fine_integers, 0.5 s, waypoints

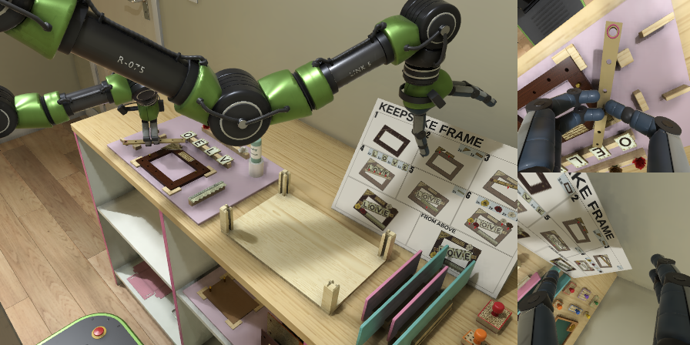R 721 -590 327, 61 -35 -71, 61 -36 71, 126, tips 0 -75 146, 12 74 147, -12 74 147. L 475 155 48, 0 1 -100, 60 80 0, 3, tips 0 10 128, 12 -13 132, -12 -6 127. Base. Camera -78 -876 769, 56 58 -60, 73 -69 1
72125,-58966,32743,20936,12061,4980,12610,0,-7485,14559,1152,7367,14673,-1151,7367,14673,47542,15482,4828,-9917,-29752,-75,259,0,1011,12845,1152,-1330,13167,-1151,-586,12741,0,0,0

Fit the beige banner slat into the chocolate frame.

72135,-58972,32736,20942,12062,4986,12610,0,-7483,14560,1152,7360,14675,-1152,7360,14675,46791,8531,4829,-16206,-26965,-66,0,0,420,12471,1152,-264,12514,-1151,-586,12699,-4,17,4
